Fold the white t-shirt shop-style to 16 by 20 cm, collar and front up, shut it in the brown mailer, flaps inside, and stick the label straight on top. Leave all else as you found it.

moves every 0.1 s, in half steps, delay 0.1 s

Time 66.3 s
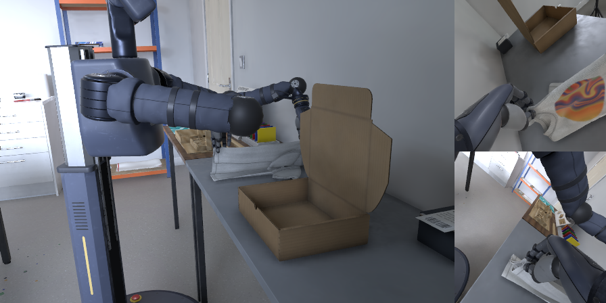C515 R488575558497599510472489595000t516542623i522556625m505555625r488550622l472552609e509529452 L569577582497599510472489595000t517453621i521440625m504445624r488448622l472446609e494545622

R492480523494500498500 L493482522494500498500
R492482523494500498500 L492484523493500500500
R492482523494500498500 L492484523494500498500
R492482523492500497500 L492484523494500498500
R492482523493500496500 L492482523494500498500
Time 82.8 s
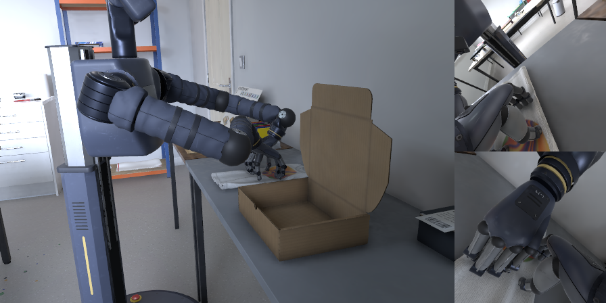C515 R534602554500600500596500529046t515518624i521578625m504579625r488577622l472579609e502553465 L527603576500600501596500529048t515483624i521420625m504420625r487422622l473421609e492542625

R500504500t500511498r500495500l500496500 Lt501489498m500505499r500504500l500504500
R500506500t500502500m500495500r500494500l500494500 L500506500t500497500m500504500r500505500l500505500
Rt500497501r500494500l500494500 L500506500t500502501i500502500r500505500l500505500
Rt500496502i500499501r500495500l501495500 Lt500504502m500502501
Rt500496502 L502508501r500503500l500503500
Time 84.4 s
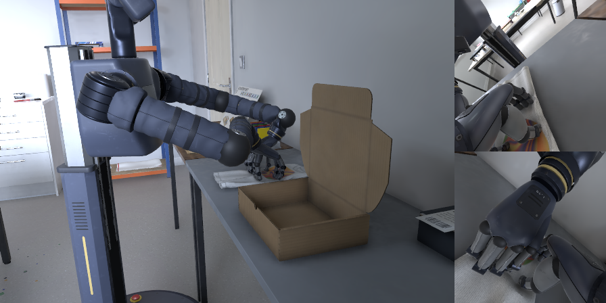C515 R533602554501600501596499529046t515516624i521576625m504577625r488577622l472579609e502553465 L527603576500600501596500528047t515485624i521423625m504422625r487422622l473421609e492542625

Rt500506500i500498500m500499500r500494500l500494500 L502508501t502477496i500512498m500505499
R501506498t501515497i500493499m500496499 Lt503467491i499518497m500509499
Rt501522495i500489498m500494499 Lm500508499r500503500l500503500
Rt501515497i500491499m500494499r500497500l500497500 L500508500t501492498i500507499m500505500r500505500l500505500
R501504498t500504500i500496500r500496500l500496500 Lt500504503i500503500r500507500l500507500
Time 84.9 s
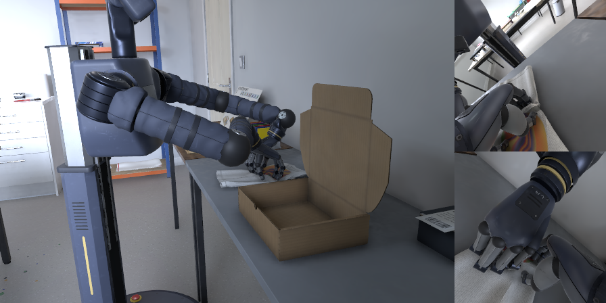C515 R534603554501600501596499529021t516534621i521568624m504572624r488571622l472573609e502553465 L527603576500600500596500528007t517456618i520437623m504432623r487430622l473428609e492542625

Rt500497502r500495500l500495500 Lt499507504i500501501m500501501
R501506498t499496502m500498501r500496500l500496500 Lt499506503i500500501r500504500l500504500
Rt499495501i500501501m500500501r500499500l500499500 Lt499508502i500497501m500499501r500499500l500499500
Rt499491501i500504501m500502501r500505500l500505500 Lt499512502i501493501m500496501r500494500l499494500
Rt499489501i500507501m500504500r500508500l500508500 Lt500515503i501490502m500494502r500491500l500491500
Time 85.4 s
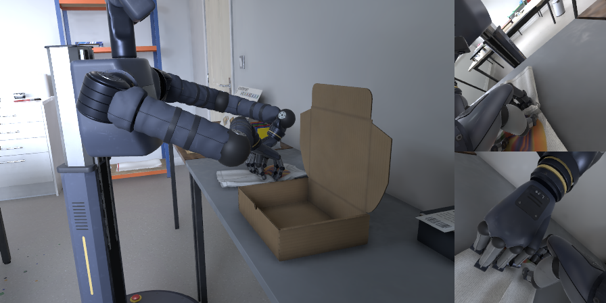C515 R534603554501600501596499529022t515531623i521566624m504569625r488566622l472568609e502553465 L527603576500600500596500528015t515465622i520437624m504433624r487435622l473433609e492542625

Rt500491501i500507501 Lt500514502i500489501l500493500
Rt500493501i500507501m500503501 Lt500512501i500490501m500495501
Rt500495501m500502501 Lt500509501i500492501m500496501
Rt500496501i500505501 Lt500507501i500494501m500496501
Rt500500501i500503501r500497500l500497500 Lt500501501i500499501m500500501r500502500l500502500
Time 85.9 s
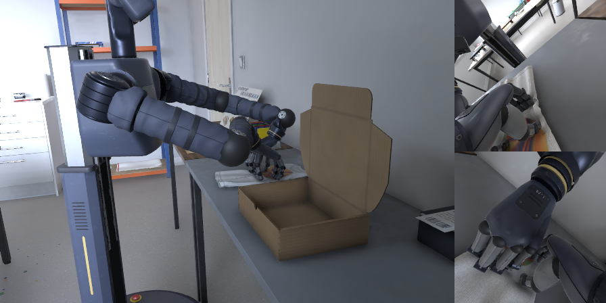C515 R533603554501600501596499529038t515520624i521572625m504573625r488574622l472575609e502553465 L527603576500600500596500528038t515480624i521427625m504427625r487427622l473425609e492542625

Rt501511498i500497499m500498499r500494500l500494500 Lt501488498i500504500m500502500r500505500l500505500
Rt502521495i500491498m500495498 Lt502475494i500511498m500506499
Rt502524493i500488498m500493499 L501510503t503466489i500516496m500509498r500503500l500503500
Rt501519494i500489498m500493499r500498500l500498500 Lt502476491i500513496m500508498r500503500l500503500
R500506500t501513495i499491498m500494499r500497500l500497500 Lt501491497i500507498r500505500l500505500
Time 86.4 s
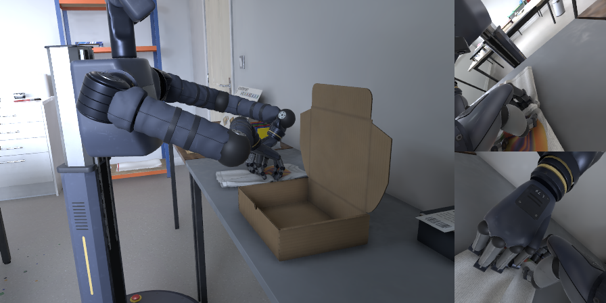C515 R534603554501600501596499529009t517541620i521563623m504567624r488568622l472569609e502553465 L527603576500600500596500528006t516456619i521437623m504434623r487432622l473430609e492542625

Rt500503500i499495500m500496500r500495500l501495500 L502508501t500500501i500504500m500502501
Rt499497502i500498501m500499501 Lt500503502i500502500r500504500l500504500
R501508498t499495503r500496500l500496500 Lt500505503i500501501
Rt499495502i500499500m500499500r500497500l500497500 L502510501t499506503r500503500l500503500
Rm500499500r500497500 Lt499505502i500500501m500500501
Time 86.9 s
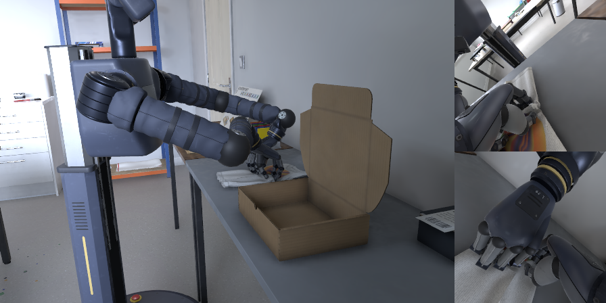C515 R534603554501600501596499529007t516540621i521561624m504564624r488562622l472563609e502553465 L527603576500600500596500528009t516461622i521437624m504436624r487438622l473436609e492542625

R500508500t500495502i500501501m500500501r499500500l500501500 Lt499505501i500499501m500499501r500500499l500499500
Rt500492502i500504501m500502501r500504500l500505500 Lt499508502i500497501m500498501r500496500l499496500
Rt500490502i500505501m500504501r500507500l500507500 Lt500510502i500496501m500497501r500494500l500494500
Rt499491502i500506501 L502510501t500509502i500495501
R501508498t499493501i501506501 Lt500509501i500495501m500497501
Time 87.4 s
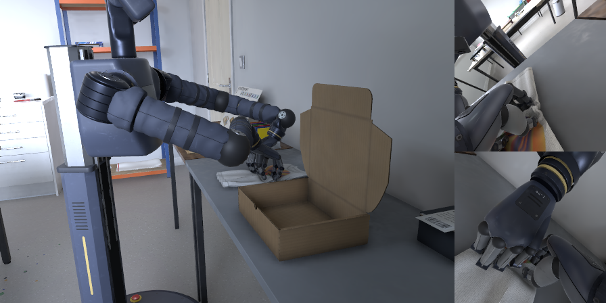C515 R534603554501600501596499529018t516531624i520563624m504565625r488566622l472568609e502553465 L527603576500600501596500528017t515468624i521437625m504435624r487434622l473432609e492542625

R501506498t499496500i501504501m500500501r500499500l500499500 Lt500505501i500497501m499499501r500501500l500501500
Rt500498500 L501510503t500505501i500497501
Rt500501500i500503501r500496500l500497500 Lt500497499i500499500r500505500l499505500
Rt501510498i500498500m500499499r500495500l500495500 Lt501489497i500504499m500501500
Rt501517495i500494498m500497498 Lt502483495i500507498m501503499
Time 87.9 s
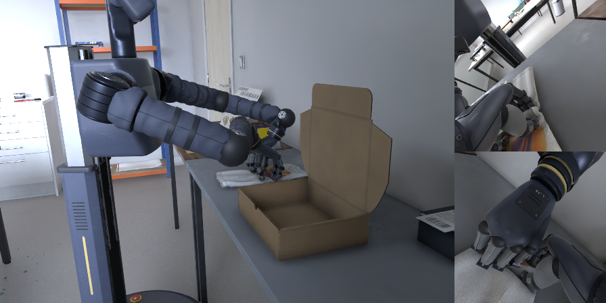C515 R534603554501600501596499529022t515528624i521564625m504565626r488564622l472567609e502553465 L527603576500600501596500528019t515470624i521436625m504435625r487436622l472435609e492542625

Rt501518494i500493498m500496498 L502508501t502484495i500507498
Rt501514495i499493498m500496499 L502508501t502485495i500508498m500503499r500501500l500501500
R500506500t503520491i499488496m500494498r500499500l500499500 Lt502480491i499512496m500505498r500501500
Rm500494498 L500510500m500506498r500502500l500502500
Rt502516493r500498500l500498500 Lt502484493i500511497m500505499r500502500l500502500
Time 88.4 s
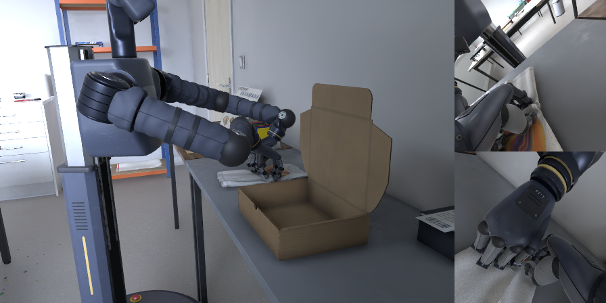C515 R534603554501600501596499529003t516544620i521560624m504562624r488561622l472563609e502553465 L527603576500600501596500528004t516458621i520440624m504438623r487439622l472437609e492542625

Rt502518492i500487496m500493498 Lt503482492i500512496m500505499r500502500l500502500
R501508498t503519491i500486496r500498500l500498500 Lt503479489i500514495m500507498r500502500l500502500
Rt503523488i499483494m501491497r500498500 Lt503474487i499517494m500508498r500502500
R500506500t504528484i499480492m501489496r500497500l500498500 Lt504469482i499520492m501509497
Rt504529483m501489496 Lt505467480i499521491m501510496r500502500l500501500
Rt505530481i498478491m501488495l500498500 L502510501t505467480i499522491r500503500l500502500
R500508500t504531481m500487495r500498499 Lm500511496
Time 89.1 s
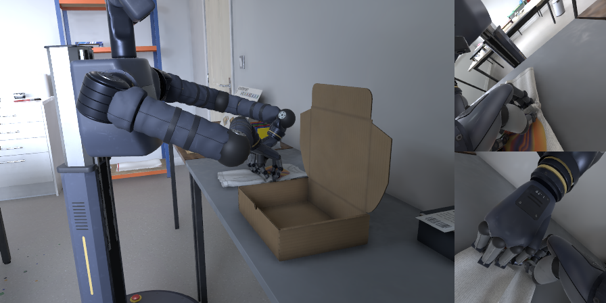C515 R534603554501600501596499528000t517545621i523560625m504561625r487558622l472559609e502553465 L527603575500600500596500528003t518458621i525441624m505440624r487442622l472440609e492542625

Ri499477490r500498499 Lt503466479r500502499
Rr500498500l500499500 Lt503465479i490518492m500512496r500502499l500502500
Rt506530481i502475489m502487494r500498500l500498500 Li490519492m500512495r500502499
Rt505530481m502486494 L501510503i491520491r500502500
Lt504464478i491521491r500503500l500501500
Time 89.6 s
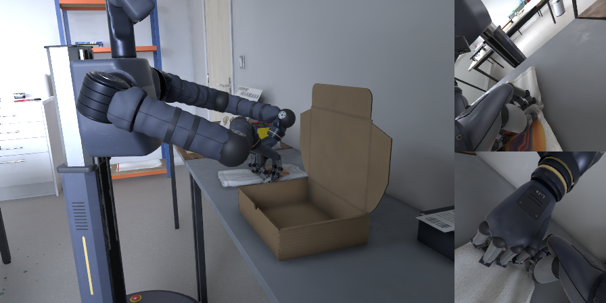C515 R533603554501600501596499529000t516547620i520561625m504560625r487555622l472557609e502553465 L527603576500600501596500528002t518458622i530443625m504440625r487444622l472443609e492542625

Lm501513495
Rr500499500 Li493522490
L502510501t507465479i500525489
hold
L502510501l500501500
Lt508464478
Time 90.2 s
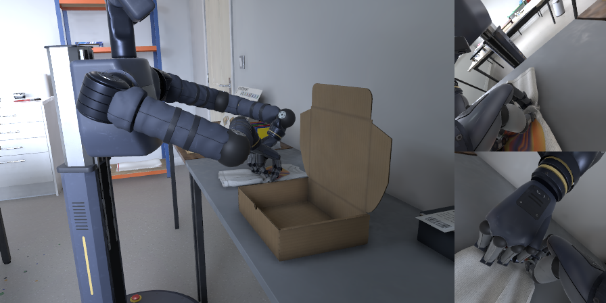C515 R533603554501600501596499529000t516547620i519561625m504560625r487554622l472556609e502553465 L527603576500600501596500528002t513457622i520440625m504441625r487445622l473445609e492542625

Lr501502499
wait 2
R504502498 L502502501
R504494498 L502496501
R501484498 L502486501i500526488m501513494
R501476498499502502500 L500474500
R501472498t505530481 L498470499
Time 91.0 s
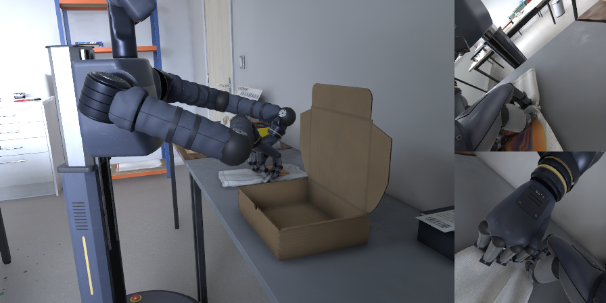C515 R534599554500600500596500528000t516547620i519561625m504560626r487554622l472556609e503552465 L527600576500600501596500528002t513457622i520440625m504441625r488445622l473445609e492541626

R498472499 L499470502
R500472500497500501500 L500472500
R502472501i501474489 L500472500
R500472500 L500472500
R499472497e508480498 L500472500498500499500
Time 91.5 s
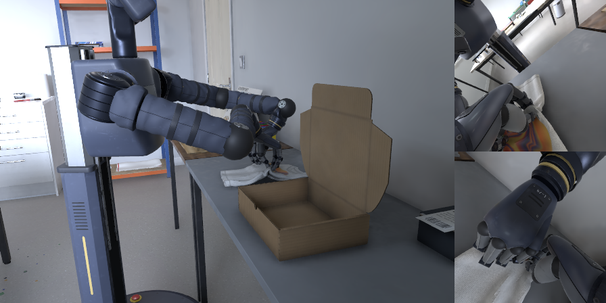C515 R534592554499600499596501528000t516547620i519561626m504560626r487554622l472556609e504548466 L527592576500600501596500528002t513457622i520440625m503441625r488445622l473445609e492538627

R501472498t505531480m501486493r500499500l501499500e512468500 L498472499
R500472500e513460499 L498472499e504474505
R500472500e510468499 L500472500e504468505
R500472500e506480499 L500472500e502478504
R500472500e504482500 L500472500e503484502
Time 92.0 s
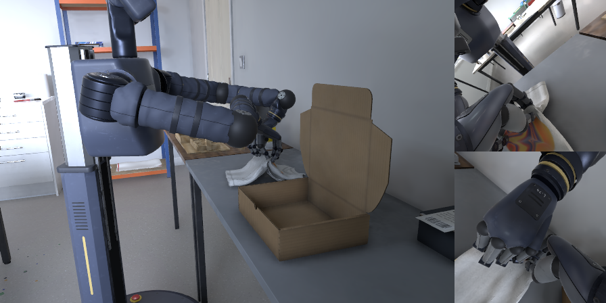C515 R534584554500600499596501528000t516547620i519561626m505560626r487553622l473555609e507540466 L527584576500600500596500528002t513457622i520440625m503441625r488446622l473445609e492532628

R500472500e507472500 L499472502
R500472500e509462501 L500472500
R500472500e507466500 L500472500e503474502
R500472500 L500472500e503470502
R500472500 L498470499
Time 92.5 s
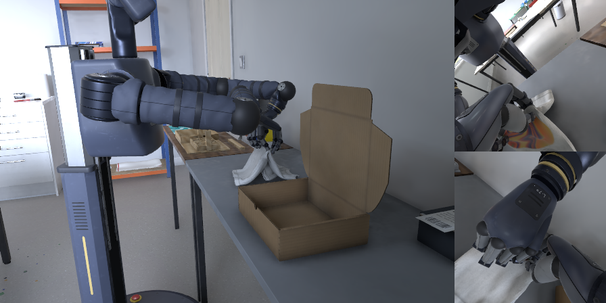C515 R534576554499600499596501528000t516547620i519561626m505560626r487553622l473555609e508532466 L527576576500600500596500528002t513457622i520440625m503441625r488446622l473445609e493527629

R500472500e506472499 L498472499e501482498
R500472500e506458499 L500472500e502474501
R501472498e504464498 L500472500e502476501
R501472498 L500472500
R500470500 L500472500
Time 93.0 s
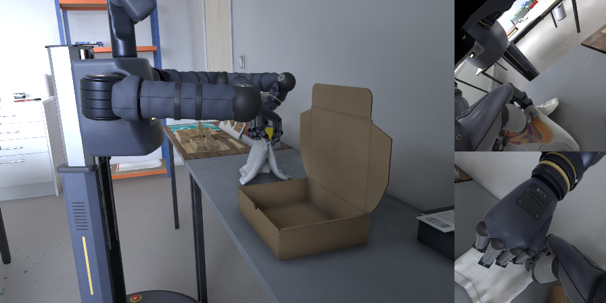C515 R534568554500600499596501528000t516547620i519561626m505560626r487553622l473555609e509524466 L527568576500600500596500528002t513457622i520440625m503441625r488446622l473445609e493521629

R500472500e502470501 L500472500e499482502
R500472500e503458499 L500472500e502472501
R500470500e500464500 L500470500e501476498
R498472499 L498470499e501482498
R500472500 L498472499
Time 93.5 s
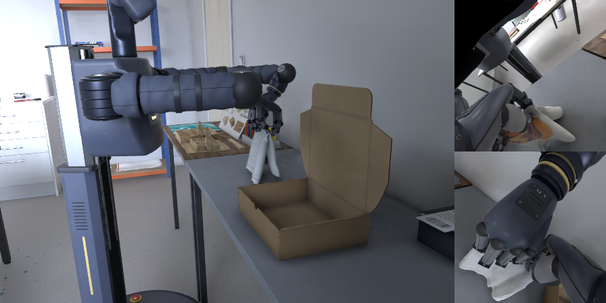C515 R534560554500600499596501528000t516547620i519561626m505560626r487553622l473555609e510516466 L527560576500600500596500528002t513457622i520440625m503441625r488446622l473445609e493516629

R500472500e498470499 L500472500e501480498
R500470500e498456499 L500472500e499472497
R500470500e498464499 L498472499e500478496
R500472500e497476501 L500472500
R500478500e497480501 L500478500
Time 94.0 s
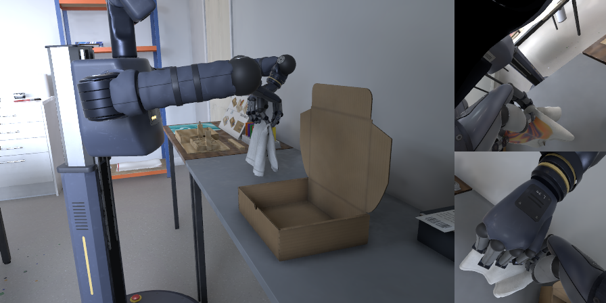C515 R534552554500600499596501528000t516547620i519561626m505560626r487553622l473555609e509508466 L527552576500600500596500528002t513457622i520440625m503441625r488446622l473445609e493510629

R500484500e497480501 L500484500
R500492500e498488499 L500490500
hold
hold
hold
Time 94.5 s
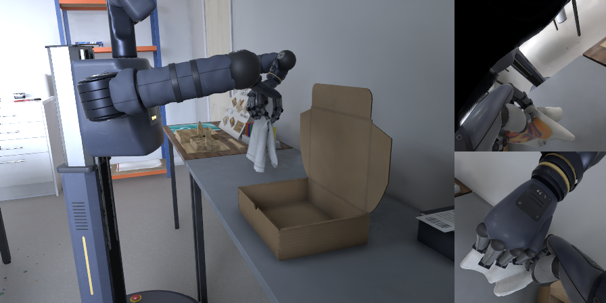C515 R534550554499600499596501528000t516547620i519561626m505560626r487553622l473555609e509505466 L527550576500600500596500528002t513457622i520440625m503441625r488446622l473445609e493510628

hold
hold
hold
hold
hold
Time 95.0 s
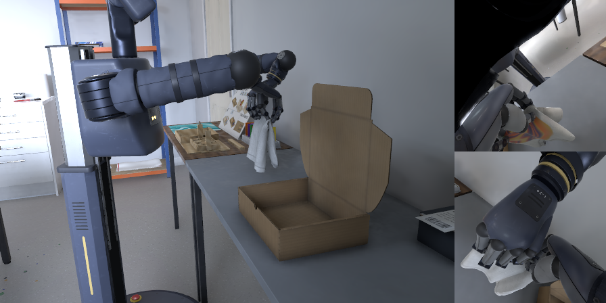C515 R534550554499600499596501528000t516547620i519561626m505560626r487553622l473555609e509505466 L527550576500600500596500528002t513457622i520440625m503441625r488446622l473445609e493510628

hold
hold
hold
hold
hold
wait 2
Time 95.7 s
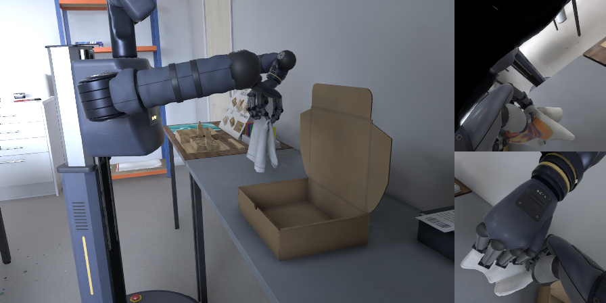C515 R534550554499600499596501528000t516547620i519561626m505560626r487553622l473555609e509505466 L527550576500600500596500528002t513457622i520440625m503441625r488446622l473445609e493510628

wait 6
R499500494500496500500 L497500498500496500500
R498500492501490498500 L493500493501492498500
R499500490501486498500 L490498489499486497500
R499500487501482498500 L489498488499482497500
R500500486501480498500 L488500490499480497500
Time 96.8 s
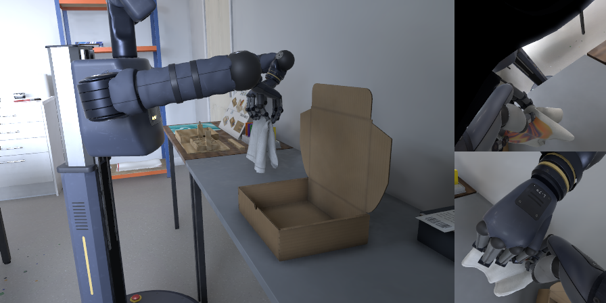C515 R534550552500600499593500536000t516547620i519561626m505560626r487553622l473555609e509506461 L526550574501600500593499536002t513457622i520440625m503441625r488446622l473445609e491510630

R500500486501480498500 L487500487499482497500
R500500486501482498500 L487500487501482498500
R500500486499482497500 L489500488501480498500
R500500486499480497500 L488500485499480497500
R501500487501480498500 L487500483499480497500
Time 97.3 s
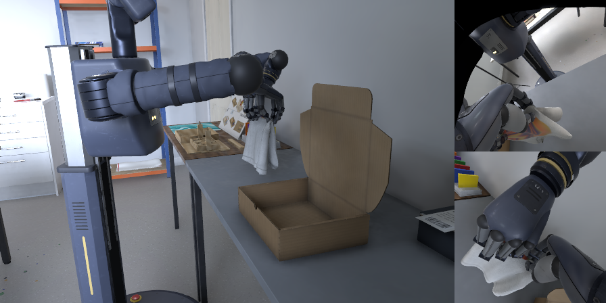C515 R534550549503600500585498552000t516547620i519561626m505560626r487553622l473555609e509508454 L522550571503600501585497552002t513457622i520441625m503440625r487445622l472445609e488510633

R504502486501482498500i501473488 L488500481499480497500
R505502484502482497500 L488500478499482497500
R504502486502480497500e497502472 L488500478499482497500e491492506
R504500486501480498500 L490500479501480498500
R504500486499480497500 L488502478501480498500m501514494
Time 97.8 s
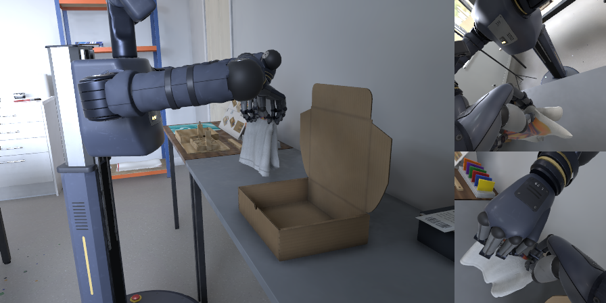C515 R535551545505600502573495568000t517548620i519561626m505560626r487553622l473555609e509510446 L519551565506600502574495567002t512457622i520441625m503440625r487445622l472445609e486509635

R504502486501482498500 L489502476499480497500l500501500
R504502486501482498500 L492500476499480497500r500503499
R504500486501480498500 L493500474501480498500
R504502486501480498500 L491500473501480498500t509463478
R504502486501482498500 L490502475500480496500
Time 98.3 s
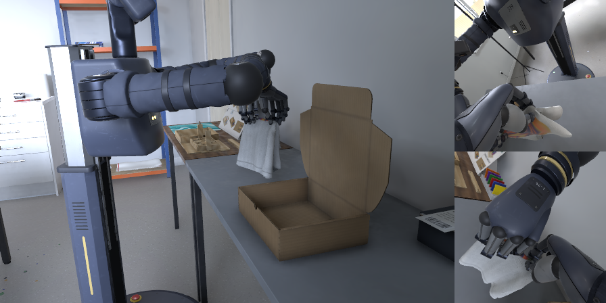C515 R536551542507600504559493580000t517548620i519562626m505559626r487553622l473555609e508513440 L517551558506600504560493580002t511457622i520442625m503440626r487445622l472446609e485509636

R504500486501482498500 L490502475500480496500t510463477
R502500485501480498500 L490500475501480498500
R502502485502480497500t504530481 L492500471501482498500
R502502485502482497500 L493502470501482498500
R502502485501482498500 L493502470501480498500e503484495
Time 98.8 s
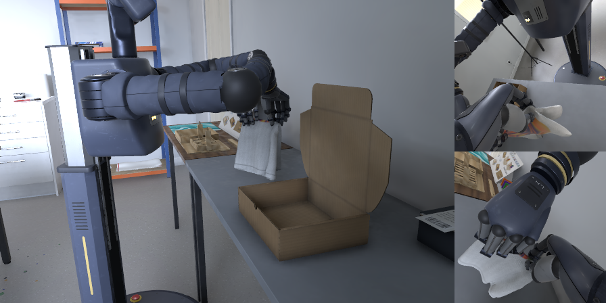C515 R536552538508599507544491590000t518549620i519562626m505559626r487553622l473555609e506516435 L515551551508599507544490589001t511457622i520442625m503440626r487445623l472446609e486508635

R502502485501480498500m500486494r500499500l500499500 L492500471502480497500e504482493
R501500487503480499500 L492500471502480497500
R501500487503480499500 L493502470501480498500
R502502485501480498500i501471487m500486493 L495502471501482498500
R502502485501482498500t503530480 L495502471501482498500
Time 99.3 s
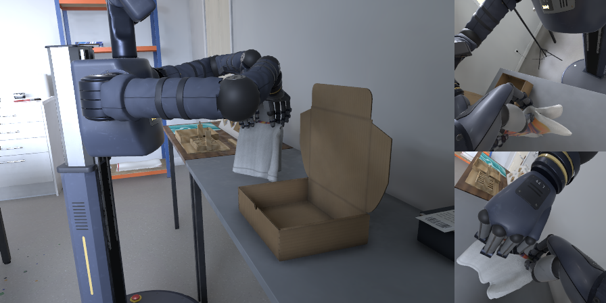C515 R537552534508599510526488596000t518549620i519562626m504559626r487552622l473554609e505520431 L513552543508599510526488596001t510457622i520442625m503440626r487444623l472446609e488504632

R500502486503482499500 L494500468501480498500
R500502486503480499500 L496500469502480497500
R500500486501480498500 L496500469502480497500
R500502486501482498500m501487493r500499500 L496502469501480498500
R500500486503482499500 L496502469501480498500m502515493
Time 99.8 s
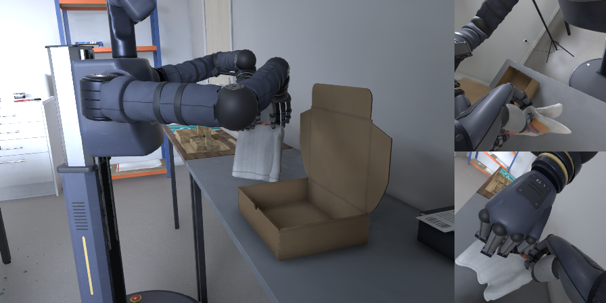C515 R537552530507599513507487599000t519549620i520562626m503557626r487552622l473554609e504524428 L512552534508599513508486599001t510457622i520442625m503440626r487444623l472446609e492501627

R500502486503480499500 L496500469501482498500e515478476
R500502486501480498500 L497500467501482498500e515474472
R499500483501480498500 L499500468503480499500
R499502483503482499500e498506496 L499500468503480499500
R498502485502482501500e498504496 L500500467501480498500i499524489r501508496
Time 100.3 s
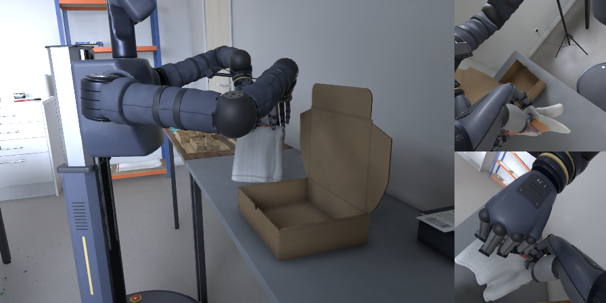C515 R536553526506598516489484598000t520549620i520563626m503557625r487551622l473554609e503527427 L511553526505598516489484598001t510457622i520443625m505440626r487444623l472446609e497495619

R498500485502480501500 L500500467501480498500
R500500486503480499500 L498500470504482498500
R500502488501484498500l500499500 L499500476504486498500t511462477l500501500
R499502490501490498500 L500500481501488498500
R498500496502494501500m501492496 L499500490
